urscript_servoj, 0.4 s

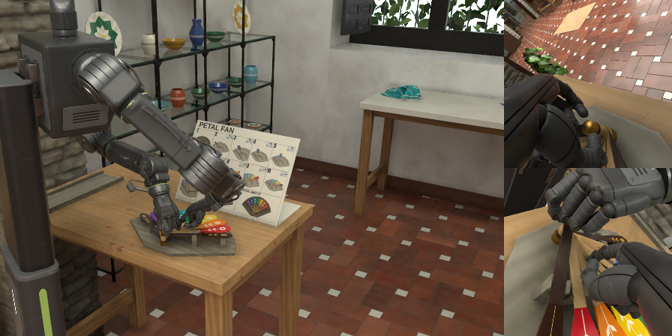R joints 37 41 -76 85 96 -63 -96, 343 -135 882, -4 4 -100, -55 83 6, 0, tips 27 66 79, 24 93 102, 4 34 54, -8 31 49, -19 32 45. L joints 21 15 -78 97 -140 52 153, 248 -110 889, 0 -1 -100, 11 99 -1, 13, tips 14 -22 91, 14 -57 91, 5 -37 62, -9 -34 56, -18 -33 50. Torso joints 929. Base. Camera -357 -1390 1639, 55 76 -36, 81 -58 2
servoj([0.6388, 0.7183, -1.3311, 1.4874, 1.6754, -1.0930, -1.6806]) # right
rq_move(255) # right
set_thumb([0.027, 0.066, 0.079]) # right
set_index([0.024, 0.093, 0.102]) # right
set_middle([0.004, 0.034, 0.054]) # right
set_ring([-0.008, 0.031, 0.049]) # right
set_little([-0.019, 0.032, 0.045]) # right
servoj([0.3709, 0.2704, -1.3576, 1.6880, -2.4441, 0.9028, 2.6784]) # left
rq_move(215) # left
set_thumb([0.014, -0.022, 0.091]) # left
set_index([0.014, -0.057, 0.091]) # left
set_middle([0.005, -0.037, 0.062]) # left
set_ring([-0.009, -0.034, 0.056]) # left
set_little([-0.018, -0.033, 0.050]) # left
set_torso([0.929])
set_base([0.000, 0.000, 0.0000])

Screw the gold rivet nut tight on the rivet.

servoj([0.6385, 0.7172, -1.3341, 1.4879, 1.6666, -1.0879, -1.6765]) # right
set_thumb([0.028, 0.065, 0.080]) # right
set_index([0.024, 0.090, 0.102]) # right
set_ring([-0.009, 0.031, 0.050]) # right
set_little([-0.018, 0.032, 0.045]) # right
servoj([0.3714, 0.2703, -1.3573, 1.6881, -2.4433, 0.9033, 2.6782]) # left
rq_move(234) # left
set_thumb([0.014, -0.023, 0.091]) # left
set_index([0.016, -0.049, 0.092]) # left
set_ring([-0.009, -0.034, 0.055]) # left
set_base([0.000, 0.000, 0.0004])
